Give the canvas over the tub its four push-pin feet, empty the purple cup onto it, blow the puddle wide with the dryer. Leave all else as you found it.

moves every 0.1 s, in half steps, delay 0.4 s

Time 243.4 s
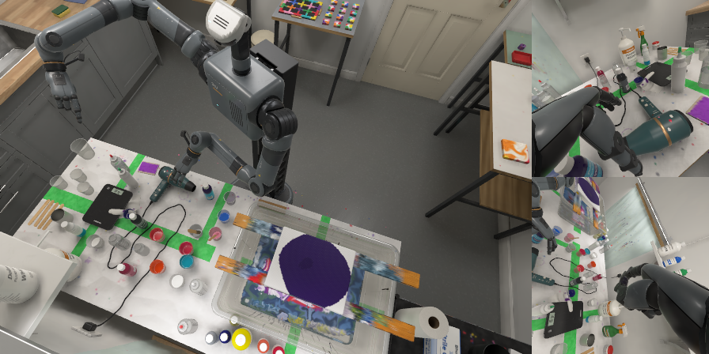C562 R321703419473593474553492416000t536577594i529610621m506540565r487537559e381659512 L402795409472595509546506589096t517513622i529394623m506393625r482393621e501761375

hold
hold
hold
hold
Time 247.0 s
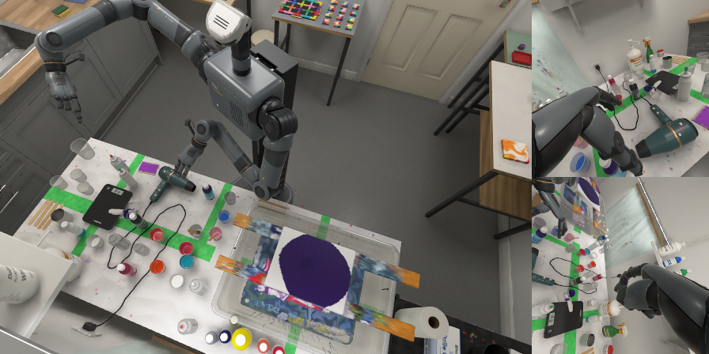C562 R321703419473593474553492416000t536577594i529610621m506540565r487537559e381659512 L411777407472596508545506589096t517513622i529394623m506393625r482393621e504760372

Rt486425520m500554553r497544561
Rt485438505m500564534r495570546
Rt489462496i500499501r495555518
Rm500522500
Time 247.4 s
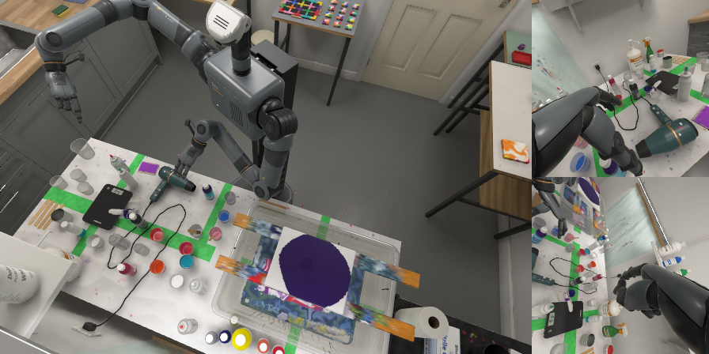C562 R321703419473593474553492416000t534562611i529610622m506538580r487534567e381659512 L411777407472596508545506589096t517513622i529394623m506393625r482393621e504760372

Rr499513497
hold
hold
hold
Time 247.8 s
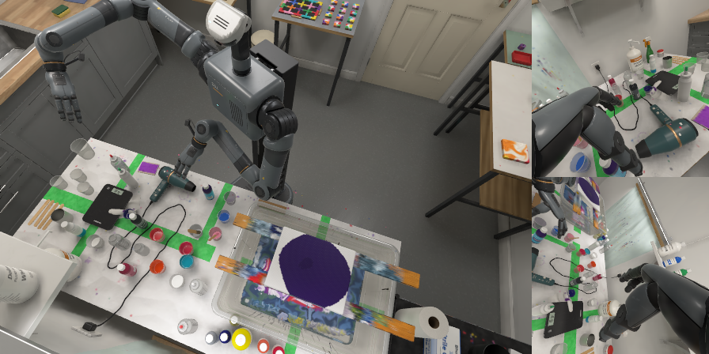C562 R321703419473593474553492416093t519494624i529607623m506600626r483594624e381659512 L411777407472596508545506589096t517513622i529394623m506393625r482393621e504760372

Rr500501500
hold
hold
hold
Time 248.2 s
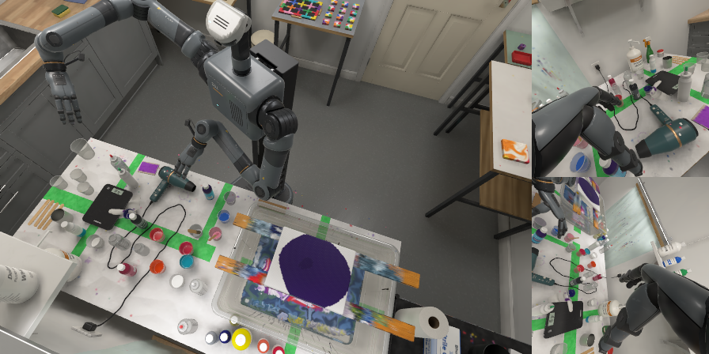C562 R321703419473593474553492416096t517487622i529606623m506607625r482606621e381659512 L411777407472596508545506589096t517513622i529394623m506393625r482393621e504760372

hold
hold
hold
hold
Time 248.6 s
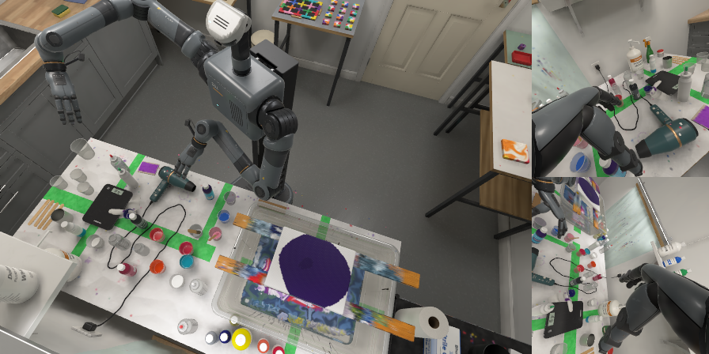C562 R321703419473593474553492416096t517487622i529606623m506607625r482607621e381659512 L411777407472596508545506589096t517513622i529394623m506393625r482393621e504760372

hold
hold
hold
hold
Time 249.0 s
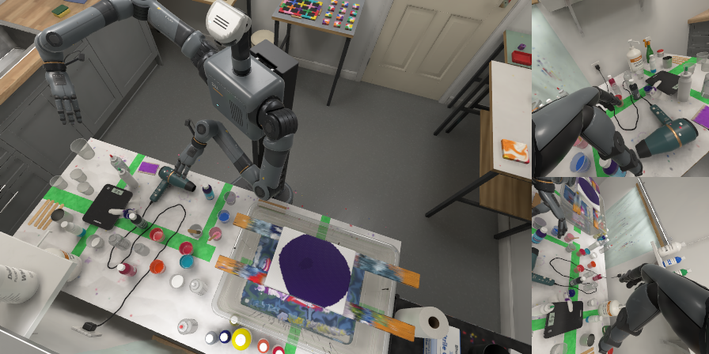C562 R321703419473593474553492416096t517487622i529606623m506607625r482607621e381659512 L411777407472596508545506589096t517513622i529394623m506393625r482393621e504760372

hold
hold
hold
hold
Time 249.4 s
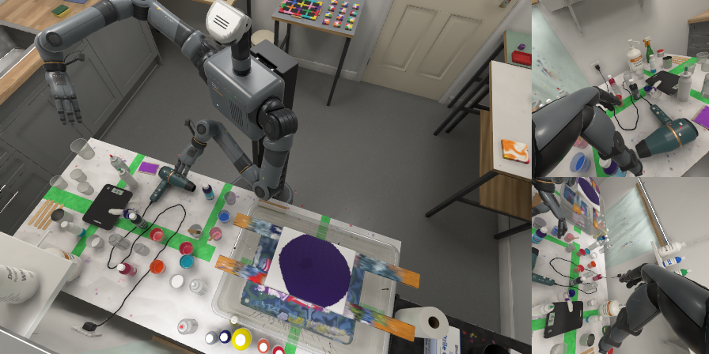C562 R321703419473593474553492416096t517487622i529606623m506607625r482607621e381659512 L411777407472596508545506589096t517513622i529394623m506393625r482393621e504760372

done
